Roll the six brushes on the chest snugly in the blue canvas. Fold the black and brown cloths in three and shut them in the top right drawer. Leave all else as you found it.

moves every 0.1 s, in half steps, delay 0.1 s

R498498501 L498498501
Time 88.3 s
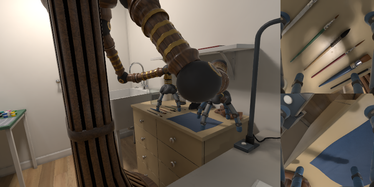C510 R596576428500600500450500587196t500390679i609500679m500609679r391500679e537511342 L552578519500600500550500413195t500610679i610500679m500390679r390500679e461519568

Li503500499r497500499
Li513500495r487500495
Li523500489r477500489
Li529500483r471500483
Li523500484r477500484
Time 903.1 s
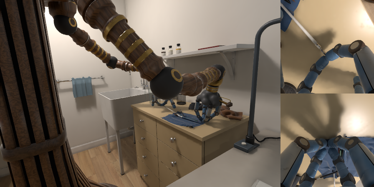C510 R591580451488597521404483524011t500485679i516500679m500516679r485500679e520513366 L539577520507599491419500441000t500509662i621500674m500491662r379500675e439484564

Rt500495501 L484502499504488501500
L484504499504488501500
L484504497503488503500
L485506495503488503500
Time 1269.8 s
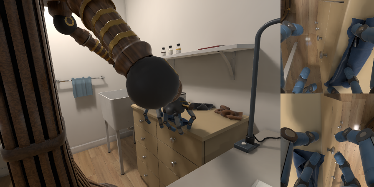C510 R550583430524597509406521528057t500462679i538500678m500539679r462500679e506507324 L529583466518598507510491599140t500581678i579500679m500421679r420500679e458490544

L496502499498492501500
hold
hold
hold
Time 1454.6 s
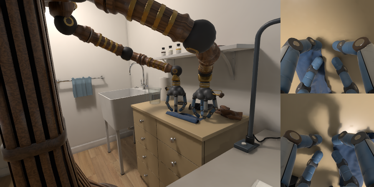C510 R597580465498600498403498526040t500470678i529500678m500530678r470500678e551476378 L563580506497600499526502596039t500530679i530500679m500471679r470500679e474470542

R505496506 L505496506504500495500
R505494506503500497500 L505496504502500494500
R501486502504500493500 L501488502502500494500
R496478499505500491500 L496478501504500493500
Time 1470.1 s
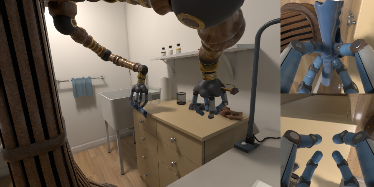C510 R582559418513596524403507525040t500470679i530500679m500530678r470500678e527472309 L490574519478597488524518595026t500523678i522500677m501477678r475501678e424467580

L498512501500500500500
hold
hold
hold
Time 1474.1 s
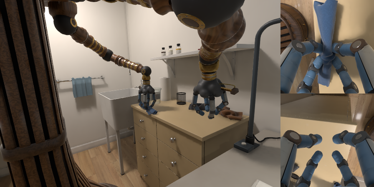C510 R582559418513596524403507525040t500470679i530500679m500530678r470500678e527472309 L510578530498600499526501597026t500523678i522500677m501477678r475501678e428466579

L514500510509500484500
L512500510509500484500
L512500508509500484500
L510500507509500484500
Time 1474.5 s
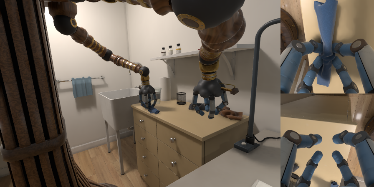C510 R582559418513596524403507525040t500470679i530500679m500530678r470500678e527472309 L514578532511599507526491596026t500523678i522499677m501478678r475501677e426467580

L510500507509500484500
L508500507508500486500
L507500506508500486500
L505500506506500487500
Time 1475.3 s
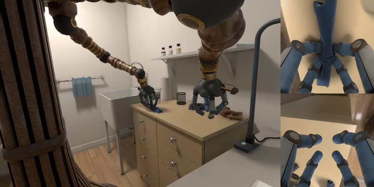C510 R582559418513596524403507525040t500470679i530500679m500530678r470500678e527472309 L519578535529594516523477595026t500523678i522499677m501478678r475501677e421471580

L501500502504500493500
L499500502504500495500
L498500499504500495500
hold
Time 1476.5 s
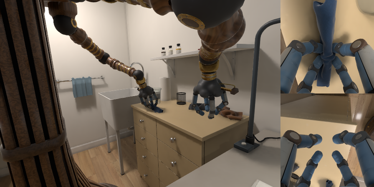C510 R582559418513596524403507525040t500470679i530500679m500530678r470500678e527472309 L519579535533593519522473594026t500523678i522499677m501478678r475501677e419472579

L498498499496500505500t500502500i502501500m499499500r500499500
L498498501496500507500t500507501i507501501m499493501r495499501
L498498501496500505500t500509501i511501501m499489501r492499501
L498500499496500505500t500508500i510500501
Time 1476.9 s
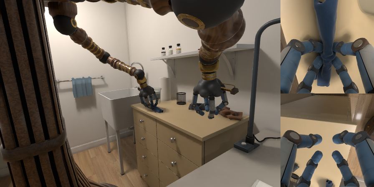C510 R582559418513596524403507525040t500470679i530500679m500530678r470500678e527472309 L519579535529594516523477595038t500530679i528500678m500472678r471500678e421471580

L496500499496500505500t500504500r495500501
L498498501498500506500
L498498501498500506500
L498498499497500503500
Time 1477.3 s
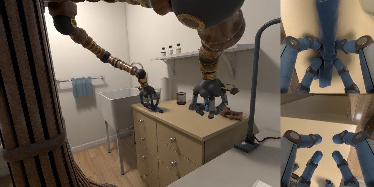C510 R582559418513596524403507525040t500470679i530500679m500530678r470500678e527472309 L519579535525596514524480595047t500534679i534500679m500467679r466500679e423470580

hold
hold
Lt500501500m500499500r499500500
L498500501499500502500t500506500i506500500m500493500r494500500e513492498
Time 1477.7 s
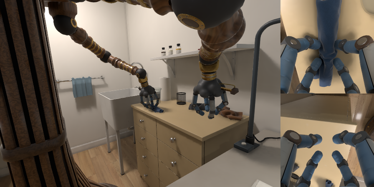C510 R582559418513596524403507525040t500470679i530500679m500530678r470500678e527472309 L519579535524596514524481595048t500534679i534500679m500466679r466500679e423470580

L498500501498500506500t500512500i512500500m500488500r488500500
L498498499496500505500t500514500i515500500m500485500r485500500
L498498499497500503500t500510500
L498498501499500504500
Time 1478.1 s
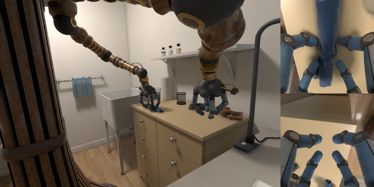C510 R582559418513596524403507525040t500470679i530500679m500530678r470500678e527472309 L519579535521597512524483595076t500548679i547500679m500453679r452500679e425468580

L498498499498500506500
L498498499496500505500
L498498499496500505500
L498500501497500503500
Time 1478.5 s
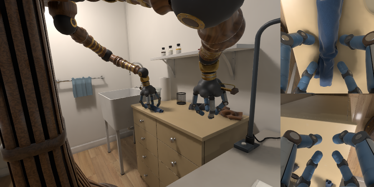C510 R582559418513596524403507525040t500470679i530500679m500530678r470500678e527472309 L519579535517598510525486596079t500549679i550500679m500450679r450500679e426467579

L496500501497500503500
L496498501496500505500
hold
L500498500499500502500
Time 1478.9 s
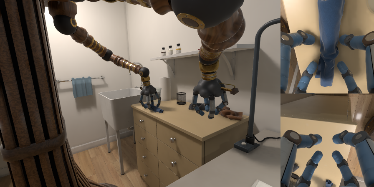C510 R582559418513596524403507525040t500470679i530500679m500530678r470500678e527472309 L518579535514599508525489596079t500550679i550500679m500450679r450500679e427466579

hold
hold
hold
L496490501
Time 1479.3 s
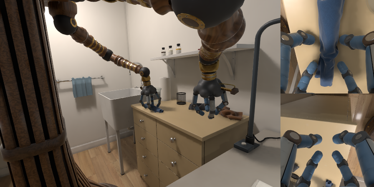C510 R582559418513596524403507525040t500470679i530500679m500530678r470500678e527472309 L519579535514599508525489596079t500550679i550500679m500450679r450500679e428466579

L496482501
L498472501
L498468499
L496466499
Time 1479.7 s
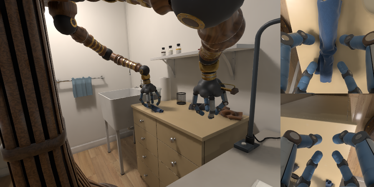C510 R582559418513596524403507525040t500470679i530500679m500530678r470500678e527472309 L519573535514599508525489596079t500550679i550500679m500450679r450500679e427463581

L496466501
L493468502501500498500
L490472505
L485476510501500498500
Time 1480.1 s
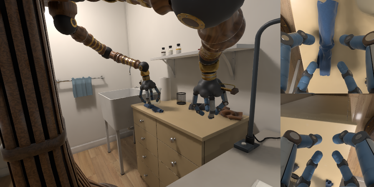C510 R582559418513596524403507525040t500470679i530500679m500530678r470500678e527472309 L517566535515598508525488596079t500549679i550500679m500450679r450500679e425460583

L482478518503500497500
L477480522503500497500
L471482527501500496500
L466484532501500496500
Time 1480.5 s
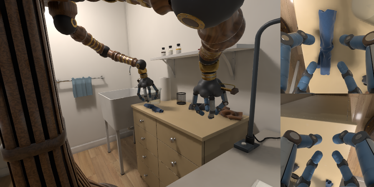C510 R582559418513596524403507525040t500470679i530500679m500530678r470500678e527472309 L512562541518598510525486596079t500550679i550500679m500450679r450500679e418457586

L462484537e459476517
L461486541501500498500
L458490542501500496500
L462494539
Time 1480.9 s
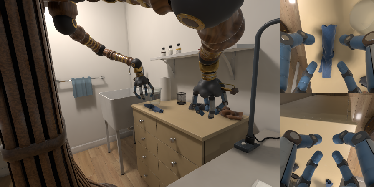C510 R582559418513596524403507525040t500470679i530500679m500530678r470500678e527472309 L504560549520597511524484596079t500550679i550500679m500450679r450500679e407452589

L465496535502500499500
L471498527502500499500
L480498519
L488498511
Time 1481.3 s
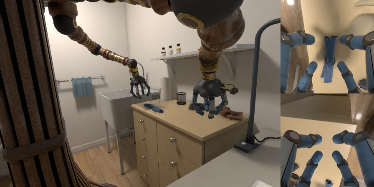C510 R582559418513596524403507525040t500470679i530500679m500530678r470500678e527472309 L499559555521597512524483595079t500550679i550500679m500450679r450500679e399450591

hold
hold
hold
Re496514505
Re483540509
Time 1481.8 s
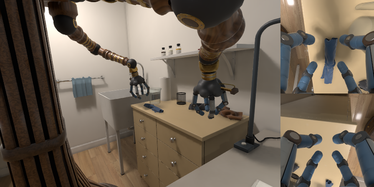C510 R582559418513596524403507525040t500470679i530500679m500530678r470500678e526473309 L499559555521597512524483595079t500550679i550500679m500450679r450500679e398450591

Re469560512
Re466568517
Re465568521
R498500499499502498500e465564525
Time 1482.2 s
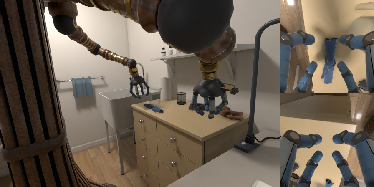C510 R582559418513596524403507525040t500470679i530500679m500530678r470500678e519487311 L499559555521597512524483595079t500550679i550500679m500450679r450500679e398450591

Re466562530
Re468560532
Re466560536
Re468558539
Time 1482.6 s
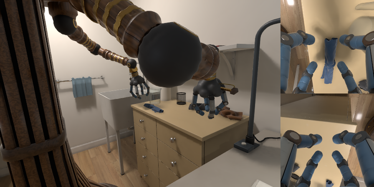C510 R582559418514596524404508526040t500470679i530500679m500530678r470500678e510500317 L499559555521597512524483595079t500550679i550500679m500450679r450500679e398450591

Re469554541
R498498501e470550545
Re469548547
Re471546548
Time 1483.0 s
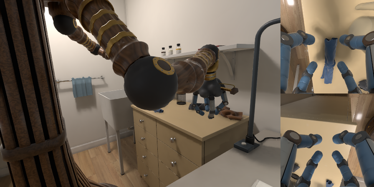C510 R582559418514596524404508526040t500470679i530500679m500530678r470500678e502512326 L499559555521597512524483595079t500550679i550500679m500450679r450500679e399450591

Re473542548
Re475540551
Re476536553
Re476534553
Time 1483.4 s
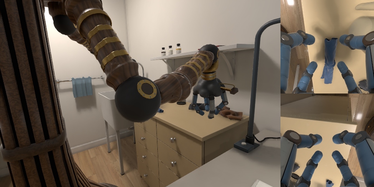C510 R582559418514596524404507526040t500470679i530500679m500530678r470500678e495521336 L499559555521597512524483595079t500550679i550500679m500450679r450500679e399450591

Re478530552
Re481526551
Re483522549
Re483520549
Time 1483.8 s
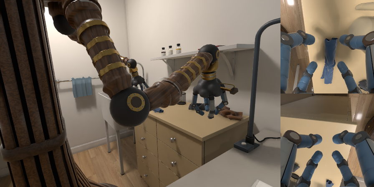C510 R582559418514596524404508526040t500470679i530500679m500530678r470500678e490527347 L499559555521597512524483595079t500550679i550500679m500450679r450500679e399450591

Re486518546
Re487516544
Re490512541
R498500499500500500500e491510537
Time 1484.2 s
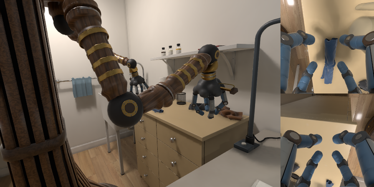C510 R582559418514596524404508526040t500470679i530500679m500530678r470500678e486531357 L499559555521597512524483595079t500550679i550500679m500450679r450500679e399450591

Re492508535
Re492508533
Re495506530
Re496504528
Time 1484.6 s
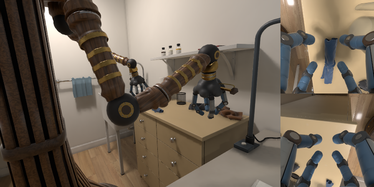C510 R582559418514596524404507526040t500470679i530500679m500530678r470500678e483533365 L499559555521597512524483595079t500550679i550500679m500450679r450500679e399450591

hold
Re501502511
hold
hold
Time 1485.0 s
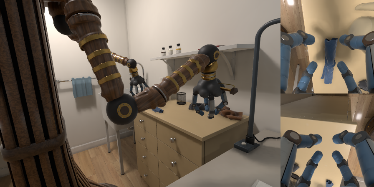C510 R582559418514596524404507526040t500470679i530500679m500530678r470500678e482533368 L499559555521597512524483595079t500550679i550500679m500450679r450500679e398450591

hold
hold
Re501500511
Re498500520
Re498502520
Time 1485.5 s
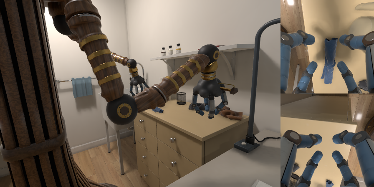C510 R582559418514596524404508526040t500470679i530500679m500530678r470500678e482534370 L499559555521597512524483595079t500550679i550500679m500450679r450500679e398450591

hold
Re499502516
hold
Re499500518
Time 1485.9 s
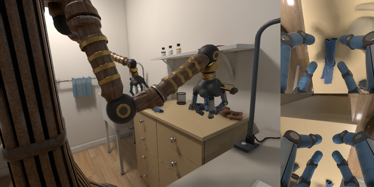C510 R582559418514596524404507526040t500470679i530500679m500530678r470500678e481534373 L499559555521597512524483595079t500550679i550500679m500450679r450500679e398450591

hold
Re499500516
hold
Re500500515
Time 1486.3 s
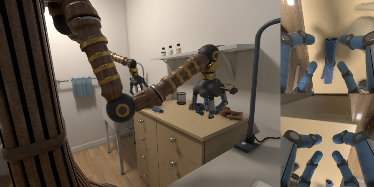C510 R581559418514596524404507526040t500470679i530500679m500530678r470500678e480534376 L499559555521597512524483595079t500550679i550500679m500450679r450500679e398450591

hold
Re501500517
hold
Re500500515
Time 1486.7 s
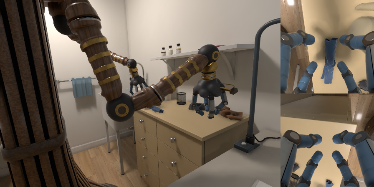C510 R582559418514596524404507526040t500470679i530500679m500530678r470500678e479535379 L498559555521597512524483595079t500550679i550500679m500450679r450500679e398450591

hold
Re500500515
hold
Re502498515
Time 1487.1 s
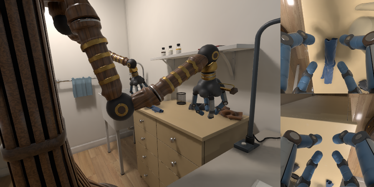C510 R582559418514596524404508526040t500470679i530500679m500530678r470500678e479535382 L498559555521597512524483595079t500550679i550500679m500450679r450500679e398450591

hold
Re502498515
hold
Re501500517
